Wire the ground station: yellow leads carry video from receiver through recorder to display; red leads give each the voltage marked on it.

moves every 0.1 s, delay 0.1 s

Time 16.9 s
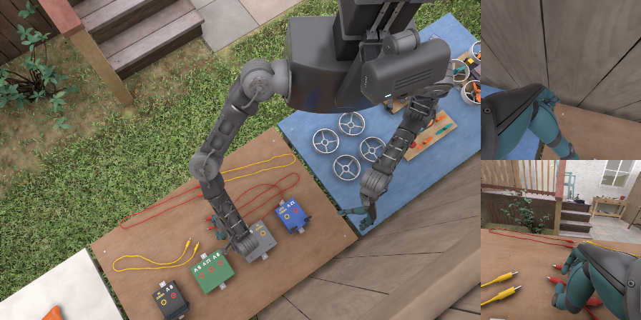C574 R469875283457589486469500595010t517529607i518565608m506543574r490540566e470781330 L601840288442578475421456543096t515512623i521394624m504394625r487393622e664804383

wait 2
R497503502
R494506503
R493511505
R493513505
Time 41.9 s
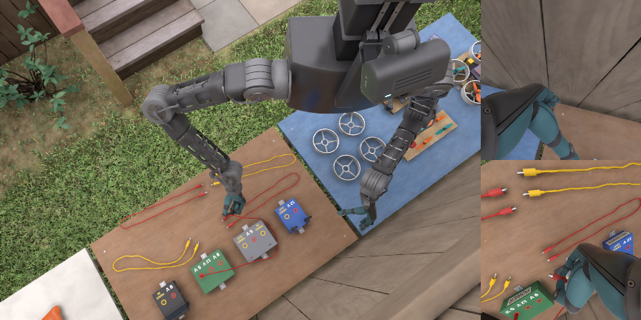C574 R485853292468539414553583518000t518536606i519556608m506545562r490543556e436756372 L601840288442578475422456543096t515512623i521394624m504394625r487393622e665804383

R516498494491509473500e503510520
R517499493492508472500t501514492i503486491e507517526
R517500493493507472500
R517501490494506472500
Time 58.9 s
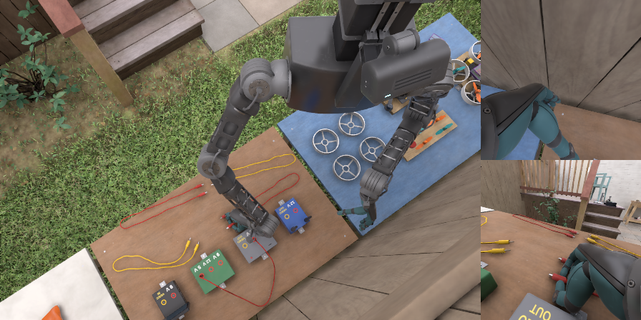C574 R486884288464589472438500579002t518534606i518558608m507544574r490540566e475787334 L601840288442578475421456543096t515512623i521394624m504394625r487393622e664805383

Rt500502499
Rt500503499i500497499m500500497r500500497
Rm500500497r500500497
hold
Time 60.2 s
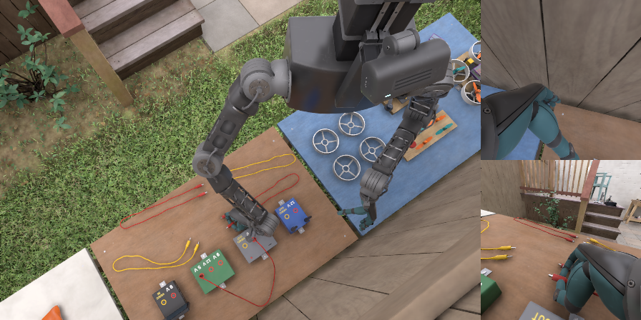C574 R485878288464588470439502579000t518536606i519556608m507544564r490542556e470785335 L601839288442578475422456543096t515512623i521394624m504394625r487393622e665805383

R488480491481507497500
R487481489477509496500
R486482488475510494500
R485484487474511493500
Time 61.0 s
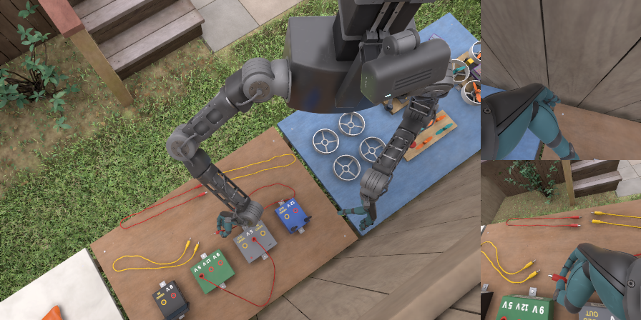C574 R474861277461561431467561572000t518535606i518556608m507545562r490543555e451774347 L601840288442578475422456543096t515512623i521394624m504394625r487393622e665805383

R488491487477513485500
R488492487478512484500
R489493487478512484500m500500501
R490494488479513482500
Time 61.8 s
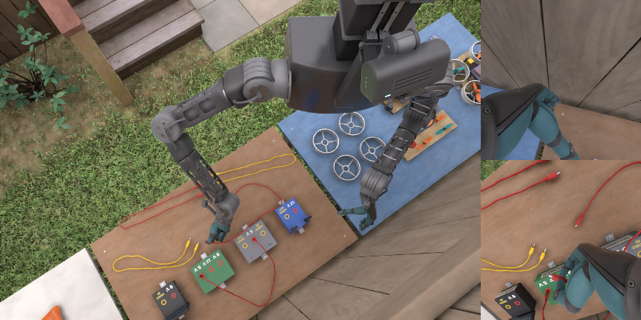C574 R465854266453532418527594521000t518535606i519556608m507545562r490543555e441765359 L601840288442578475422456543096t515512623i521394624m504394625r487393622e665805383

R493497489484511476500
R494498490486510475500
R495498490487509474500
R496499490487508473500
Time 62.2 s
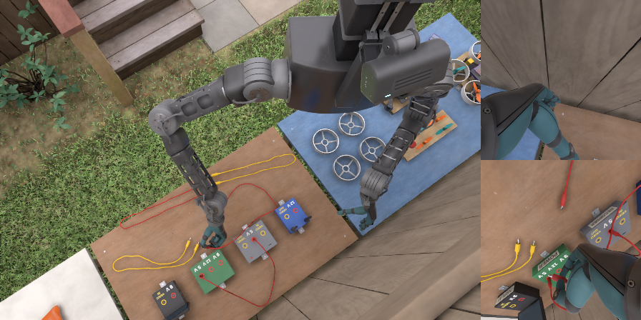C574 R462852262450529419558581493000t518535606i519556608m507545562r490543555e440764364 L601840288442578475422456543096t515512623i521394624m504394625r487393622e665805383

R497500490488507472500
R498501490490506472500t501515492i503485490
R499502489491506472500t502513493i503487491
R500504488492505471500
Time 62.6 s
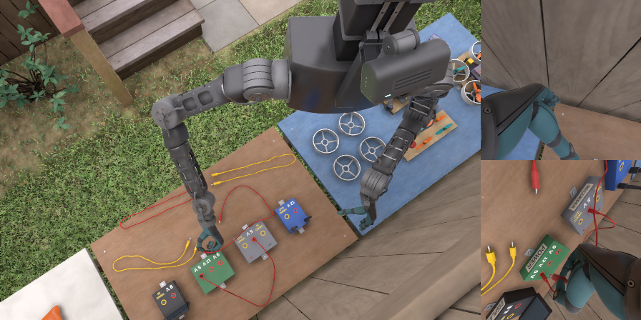C574 R460852257454535418583549474000t518535606i519556608m507545563r490543555e442770372 L601840288442578475422456543096t515512623i521394624m504394625r487393622e665805383

R502506486493503472500t502515492i503485490
R505508481495502478500t502513493i503487492
R507509477497501484500
R508509476
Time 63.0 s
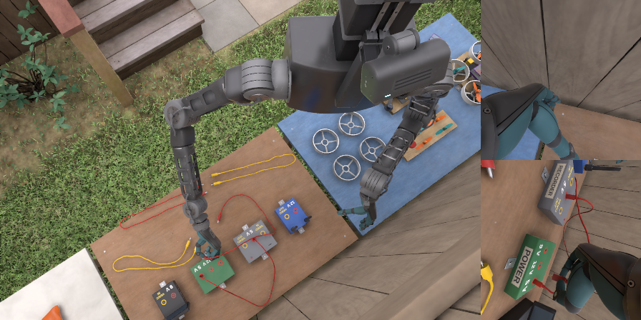C574 R461855252465543417593512466000t518535606i519556608m507545563r490543555e450781374 L601840288442578475421456543096t515512623i521394624m504394625r487393622e664805383

R507508479499500498500t501514493i503486492
R506507485
R504505490
R502502494
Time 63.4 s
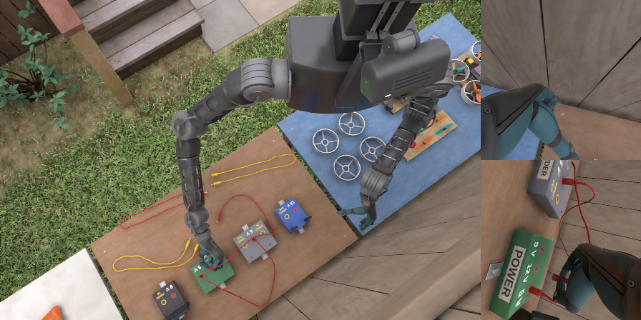C574 R465859243468544416594504466000t518535606i519556608m507545563r490543555e455785365 L601840288442578475421456543096t515512623i521394624m504394625r487393622e664805383

R501502496
hold
hold
hold
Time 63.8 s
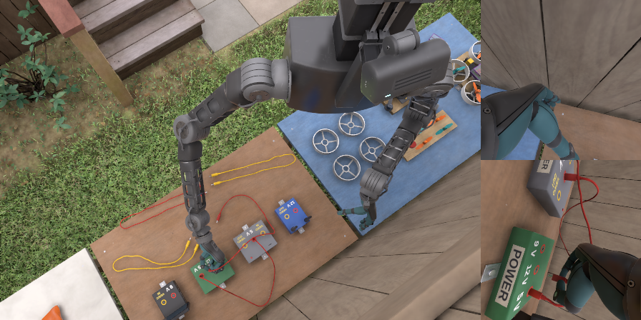C574 R465860241468544416594504466000t518535606i519556608m507545563r490543555e456786363 L601840288442578475421456543096t515512623i521394624m504394625r487393622e664805383

hold
R500500500
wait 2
R500503500500500499500
R500505501500500498500
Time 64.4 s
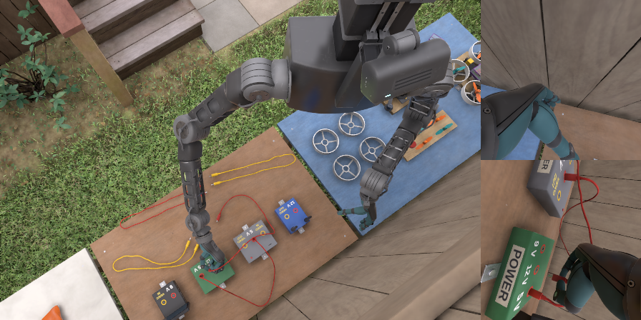C574 R465860241468544416594504466000t518535606i519556608m507545563r490543555e456786363 L601840288442578475421456543096t515512623i521394624m504394625r487393622e664805383

R500507501499500498500
R500508501499500498500
R500509502499500498500
R500507501499500498500
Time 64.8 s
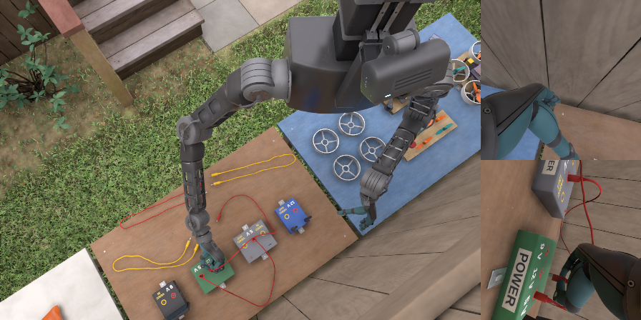C574 R465863241469544416594501466000t518535606i519556608m507545563r490543555e458788363 L601840288442578475421456543096t515512623i521394624m504394625r487393622e664805383

R499506501499500498500
R500503500
R500501500
hold
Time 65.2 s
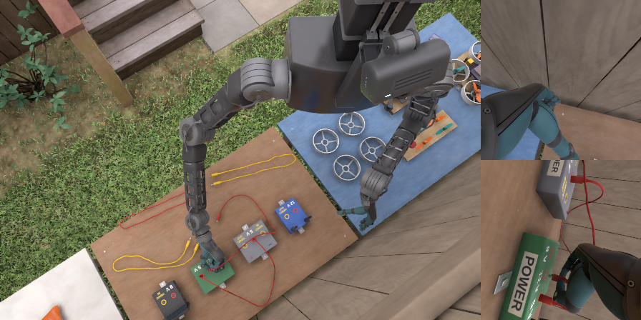C574 R465865242470544415594498466000t518535606i519556608m507545563r490543555e460790362 L601840288442578475421456543096t515512623i521394624m504394625r487393622e664805383

hold
hold
hold
R500501501
R499502501499500500500
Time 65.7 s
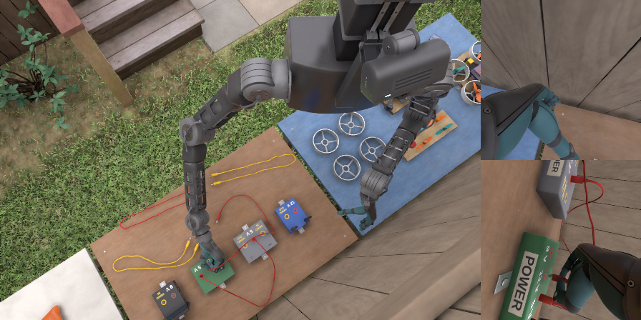C574 R465865242470544415594498466000t518535606i519556608m507545563r490543555e460790362 L601840288442578475421456543096t515512623i521394624m504394625r487393622e664805383

R500503501
R500503500
R500503500
R500504500
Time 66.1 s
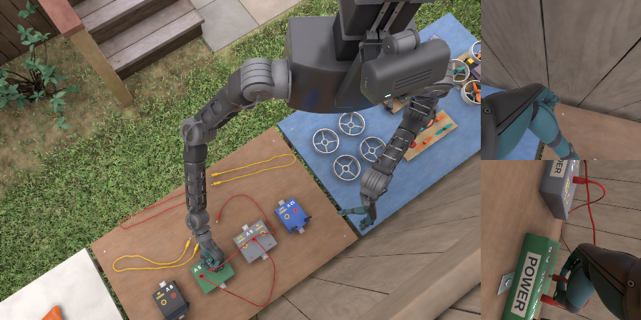C574 R465866242470543415594498466000t518535606i519556608m507545563r490543555e461791362 L601840288442578475421456543096t515512623i521394624m504394625r487393622e664805383

hold
R500503500
Rt502517490i504483489
Rt503520488i505481486
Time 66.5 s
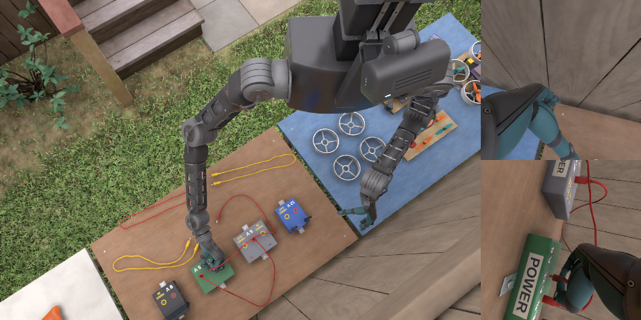C574 R465867242470543415594498466000t517535606i518556608m507545563r490543555e462791361 L601840288442578475421456543096t515512623i521394624m504394625r487393622e665805383

Rt503522486i505478484
Rt504525483i506476481
Rt504527480i506474478
Rt505528479i507473477
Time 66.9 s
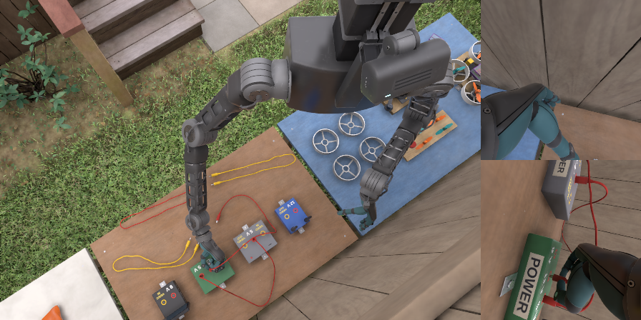C574 R465867242470543415594498466000t517536606i518556608m507545563r490543555e462791361 L601840288442578475421456543096t515512623i521394624m504394625r487393622e664805383

hold
hold
R500504502
R500507503
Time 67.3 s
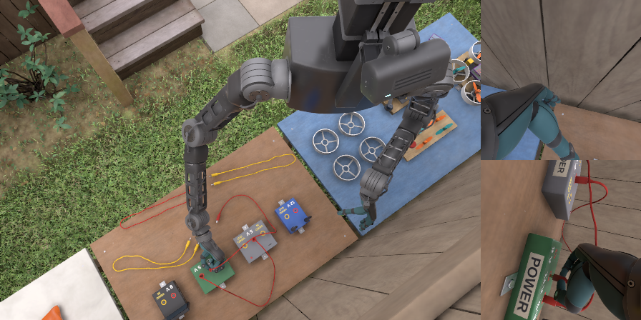C574 R465867242470543415594498466000t517536606i518557609m507545563r490543555e462791361 L601840288442578475421456543096t515512623i521394624m504394625r487393622e664805383

R500509504
R500509504
R500510505
R500510506
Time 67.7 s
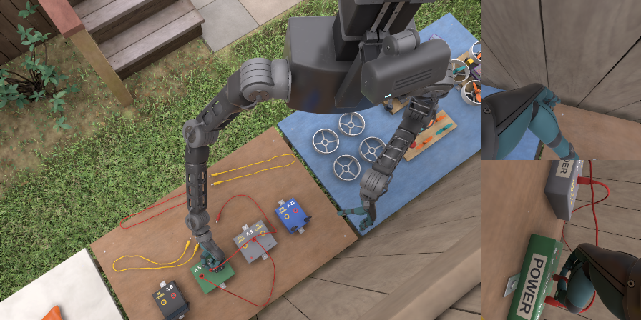C574 R465868242470542414594498466000t516537606i518557609m507545563r490543555e463792361 L600839288442578475422456543096t515512623i521394624m504394625r487393622e664805383

R500510506
hold
R500508505
hold
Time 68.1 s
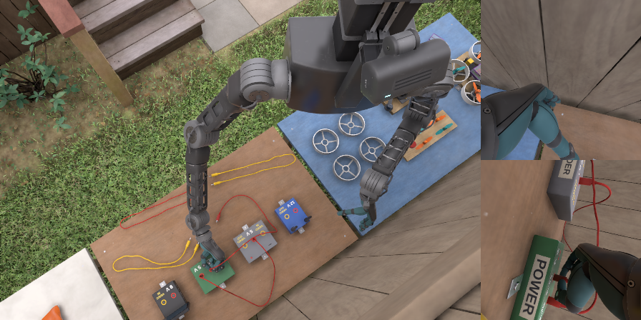C574 R465869242470542414594497466000t516537606i518557609m507545563r490543555e464792361 L600839288442578475422456543096t515512623i521394624m504394625r487393622e664805383

R500509506
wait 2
R500506504
R500503503
R500502502
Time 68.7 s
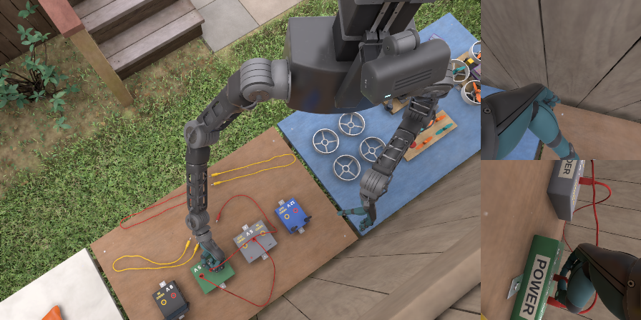C574 R465869242470542414594497466000t516537606i518557609m507545563r490543555e464792361 L600840288442578475422456543096t515512623i521394624m504394625r487393622e664805383

R500500501
R500499500
hold
Rt505526480i507473478
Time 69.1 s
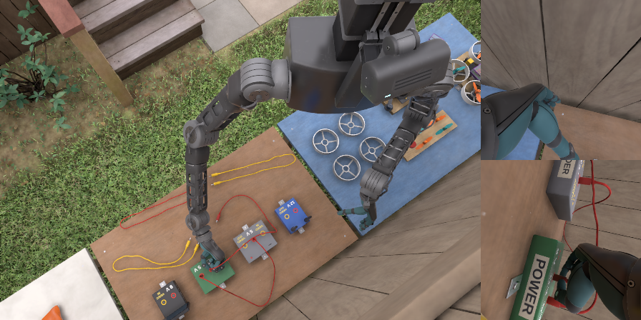C574 R465869242470543415594498466000t517537606i518557609m507545563r490543555e463792361 L601840288442578475421456543096t515512623i521394624m504394625r487393622e664805383

Rt504523484i506476482m500500499
Rt503519488i505479486m500501498r499501499
Rt503515491i504483489
Rt502514492i503484490
Rm500499501
Rr500500501
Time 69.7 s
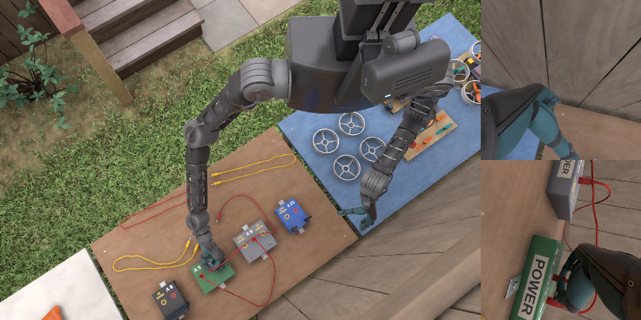C574 R465869242470543415594498466000t517536606i519557609m507546561r489544554e463792361 L601839288442578475421456543096t515512623i521394624m504394625r487393622e664805383

Rt502516491i503482489
Rt502514492i502484490m500500502r501499502
Rt501506496i501494494m500499505r501498504
Rt500497500i499504498m500497508r501497508
Rt500494500i499508499m500499507r500499507
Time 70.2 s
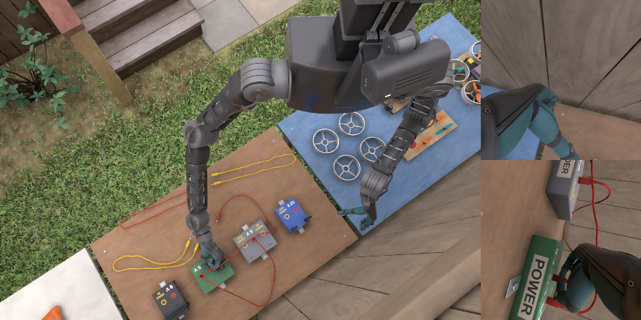C574 R465869242470543415594498466000t518536606i519557609m507545564r490543557e463792361 L601840288442578475421456543096t515512623i521394624m504394625r487393622e664805383

Rt500492501i498508500m500500506r500499506
Rt500495500m499501505r500499504
Ri500501500
Rm500500502
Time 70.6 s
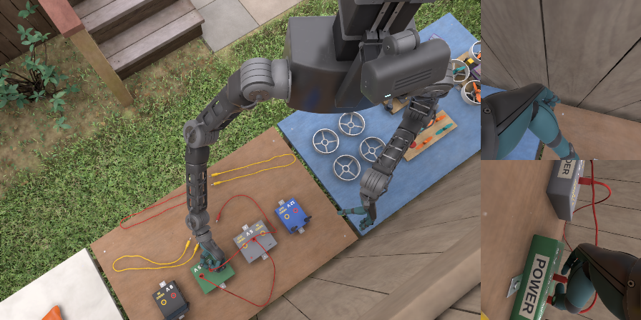C574 R465869242470543415594498466011t517529606i517565608m506543572r490540565e463792361 L601840288442578475421456543096t515512623i521394624m504394625r487393622e664805383

Rt500501500i500499500
hold
R500500501
R501499504
R501498509
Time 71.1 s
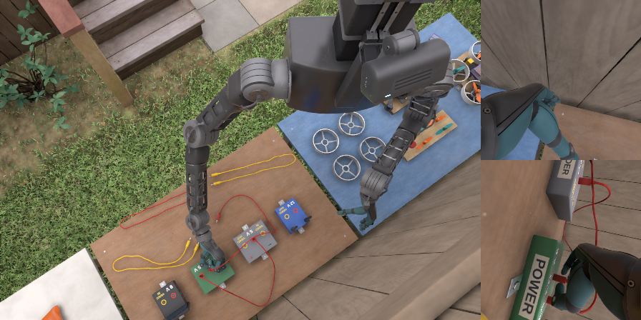C574 R465869243470543415594498466010t517529606i517565608m506543574r490540566e463792361 L601840288442578475421456543096t515512623i521394624m504394625r487393622e664805383

R501498515
R502497523
R503494532
R503492537502500504500
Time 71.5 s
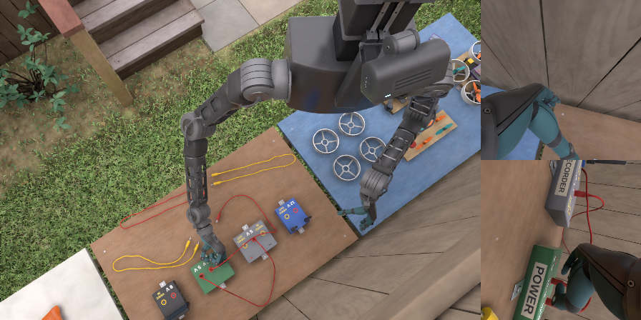C574 R466868250470543415594498466010t517529606i517565608m506543574r490540566e461791368 L601840288442578475422456543096t515512623i521394624m504394625r487393622e664805383

R503491539505499513500
R504489536508498520500
R503490531510497524500
R502492527512495525500
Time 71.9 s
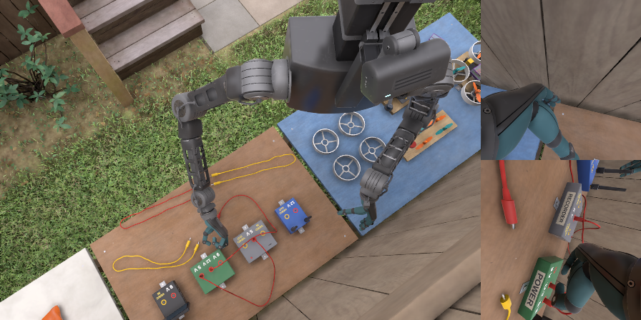C574 R467864266462543418593521468010t517529606i517565608m506543574r490540566e454785383 L601840288442578475422456543096t515512623i521394624m504394625r487393622e665805383

R501493525513494526500e470462489
R500494525514493525500e473462481
R500495527515493524500
R499496527516492524500
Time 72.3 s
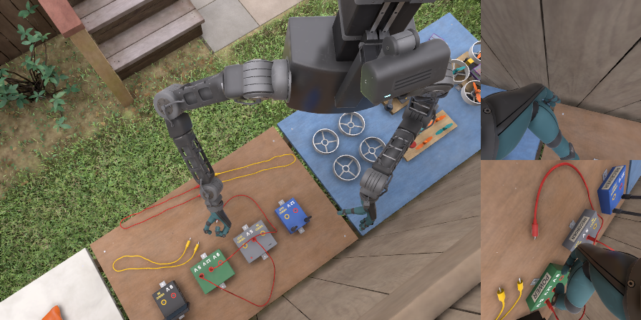C574 R468861277454543423580558484010t517529606i517565608m506543574r490540566e442770380 L601840288442578475421456543096t515512623i521394624m504394625r487393622e664805383

R499497527518490523500
R500497527519489521500
R501497527519489520500
R502498527519488519500
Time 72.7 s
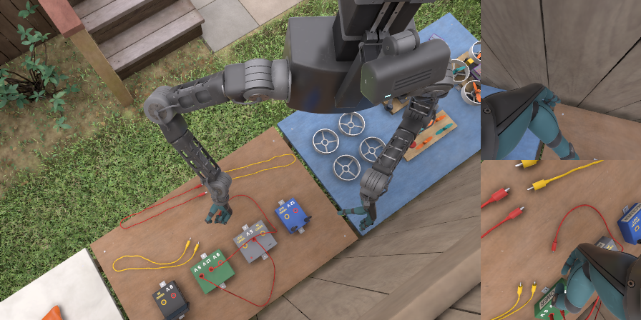C574 R467859289450546427557581513010t517529606i517565608m506543574r490540566e437759372 L601840288442578475421456543096t515512623i521394624m504394625r487393622e664805383

R502499527520488517500
R502499527521487516500
R503499527522487515500
R504500527523487514500
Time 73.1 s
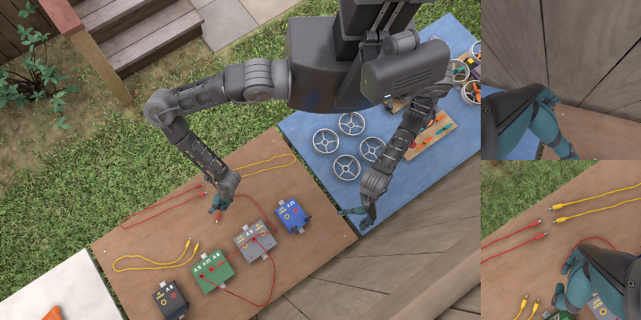C574 R468859301451555433530584546010t517529606i517565608m506543574r490540566e437758370 L601840288442578475421456543096t515512623i521394624m504394625r487393622e664805383

R504502527524487512500
R505502527524487511500
R505503527524487509500
R505505526525487508500
